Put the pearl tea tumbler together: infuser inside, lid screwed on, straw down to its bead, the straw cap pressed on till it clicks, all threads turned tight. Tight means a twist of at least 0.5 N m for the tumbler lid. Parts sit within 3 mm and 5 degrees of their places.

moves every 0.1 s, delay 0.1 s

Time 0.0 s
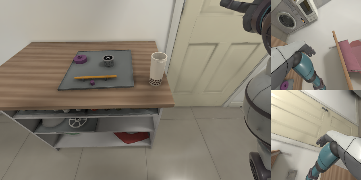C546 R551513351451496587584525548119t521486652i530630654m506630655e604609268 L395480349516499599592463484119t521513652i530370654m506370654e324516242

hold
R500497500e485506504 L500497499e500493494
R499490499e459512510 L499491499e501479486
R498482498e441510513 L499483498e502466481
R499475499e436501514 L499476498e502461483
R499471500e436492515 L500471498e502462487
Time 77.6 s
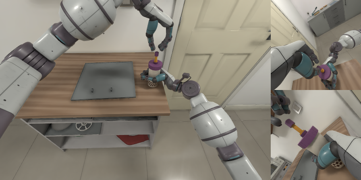C546 R508608380401513499499499600000t529548648i529568650m506558648e597632249 L523563380501600500401501483021t521463653i530421655m506421654e404563344

Rm500501500 L486490503504500499500t500511500i500490500m500489500
Rm500502500 L473492505508500498500t500511500i500489500m500489500
Rt500501499i500500499 L463494506510500497500t500511500i500489500m500489500
Rt500499500i500502500m500504501 L461496507511500496500t500510500i500490500m500491500
Rt498492502i500510502m499511503 L460497507511500496500i500494500
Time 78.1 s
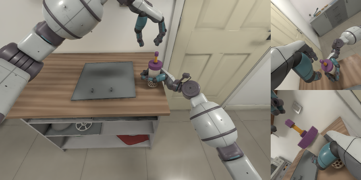C546 R508608380401513499499500600001t529544648i530571651m506560649e597632249 L510559383505599514402507484054t521479653i530405655m506404654e390563339

Rt494483504i500519503m499521504 L461497508511500497500
Rt492476504i500525503m500520503 L462497507510500497500
Rt493478503m500522503 L466499507509500497500e463497476
Rt497485501i500512501m500519502 L474499505507500498500
Rt499490500i500508500m500517501 L484499503505500499500
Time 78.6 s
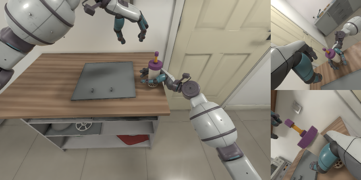C546 R508609380401512499499500600057t521517653i530599654m505591654e597632249 L492557387510594531402516486060t521482653i530402655m506402654e371563327

Rt500491500i500509500m500514500 L493500502
Rt500490500i500511500m500512500 L498500501
Rt500489500i500511500m500512500
hold
Rt500497500i500503500
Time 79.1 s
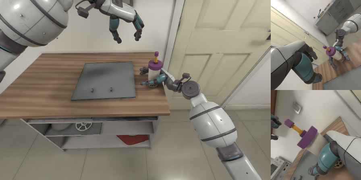C546 R508609380401512499499500600089t521503653i530614654m505611654e597632249 L490557388511594533402516486060t521482653i530402655m506402654e369563326

Ri500499500
Rt500501500
R501500500
R505500500
R511499500
R519498500
R525496500
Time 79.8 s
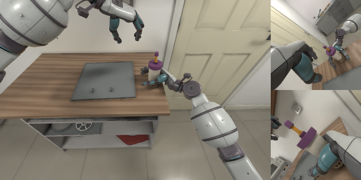C546 R511608380401512499499500600089t521503653i530613654m505612654e599631248 L490557388511594533402516486060t521482653i530402655m506402654e369563326

R528496500
R529496499
R533496500e514494495
R536496500e515493496
R538496500e513493496
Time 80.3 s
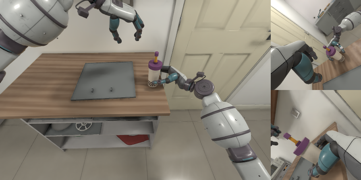C546 R526606380401512499499500600089t521503653i530613654m505612654e605628246 L490557388511594533402516486060t521482653i530402655m506402654e369563326

R534496500e510494496
R525496500e508495498
R516498500e505497499
R507500500e502498500
hold
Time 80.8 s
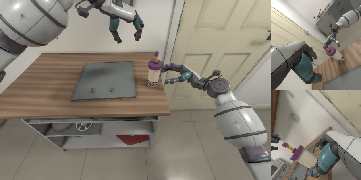C546 R540605380401512499499500600089t521503653i530613654m505612654e609626244 L490557388511594533402516486060t521482653i530402655m506402654e369562326

hold
hold
hold
hold
hold
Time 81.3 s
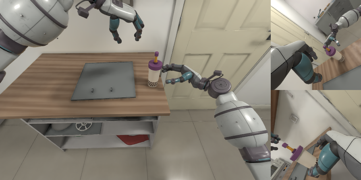C546 R540605380401512499499500600089t521503653i530613654m505612654e609626244 L490557388511594533402516486060t521482653i530402655m506402654e369563326

hold
hold
hold
hold
hold
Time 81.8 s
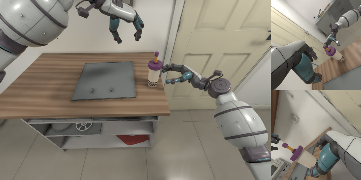C546 R540605380401512499499500600089t521503653i530613654m505612654e609626244 L490557388511594533402516486060t521482653i530402655m506402654e369563326

done
